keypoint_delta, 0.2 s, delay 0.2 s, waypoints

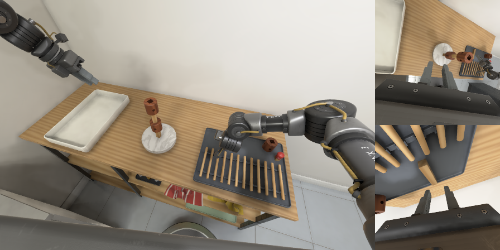R 197 634 452, 14 75 65, -94 -11 33, 33. L -376 335 502, 38 89 24, 91 -32 -27, 24. Base. Camera 727, 0 77 64, 100 0 0

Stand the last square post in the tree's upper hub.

R506528494512486511509497505 L500501500500500499500500498 B500500500
